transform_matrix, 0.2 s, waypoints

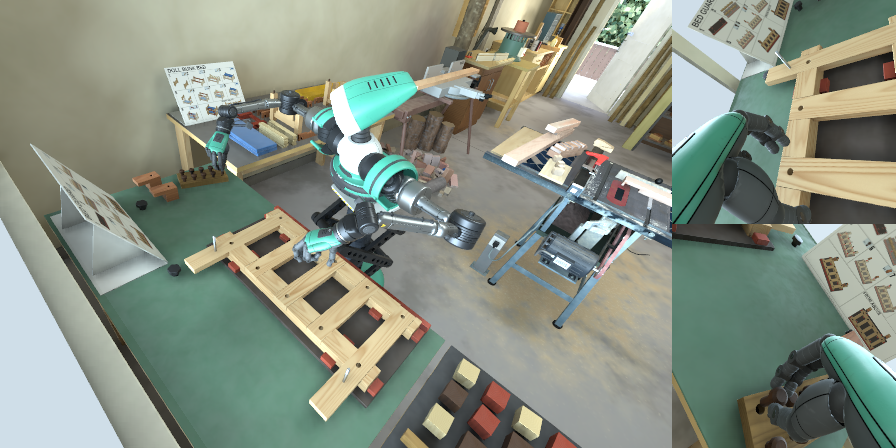R 506 -343 72, 1 -1 -100, 69 72 0, 13, tips 15 33 124, 24 61 126, 6 60 125, -10 41 56, -22 41 52. L 455 348 170, 2 1 -100, -76 65 -1, 67, tips 15 -6 124, 24 -88 125, 6 -88 125, -10 -40 66, -22 -39 60. Base. Camera 830 851 849, -49 -58 -65, -84 52 16
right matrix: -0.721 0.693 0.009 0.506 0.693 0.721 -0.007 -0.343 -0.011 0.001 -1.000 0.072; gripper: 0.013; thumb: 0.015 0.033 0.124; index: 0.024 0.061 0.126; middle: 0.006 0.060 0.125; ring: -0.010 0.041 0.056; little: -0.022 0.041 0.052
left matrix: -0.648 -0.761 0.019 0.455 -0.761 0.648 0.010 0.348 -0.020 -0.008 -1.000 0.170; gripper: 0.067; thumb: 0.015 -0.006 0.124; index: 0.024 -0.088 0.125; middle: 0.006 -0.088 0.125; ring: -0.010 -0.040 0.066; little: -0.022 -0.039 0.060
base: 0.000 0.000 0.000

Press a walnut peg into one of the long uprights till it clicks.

right matrix: -0.739 0.674 0.009 0.520 0.674 0.739 -0.006 -0.305 -0.011 0.002 -1.000 0.086; gripper: 0.000; thumb: 0.017 0.046 0.120; index: 0.023 0.054 0.123; middle: 0.006 0.054 0.123; ring: -0.010 0.043 0.056; little: -0.021 0.041 0.052
left matrix: -0.648 -0.762 0.017 0.454 -0.762 0.648 0.009 0.348 -0.018 -0.007 -1.000 0.169; little: -0.021 -0.039 0.060
